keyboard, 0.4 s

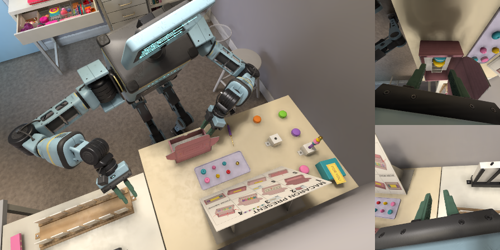R -257 792 146, 44 68 -59, -81 2 -58, 28. L 29 917 468, -49 82 -29, 23 -20 -95, 53. Base. Camera 1752, -5 87 48, 100 6 0

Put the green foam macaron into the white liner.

L> d71 f6 w30 k2 e7 l15
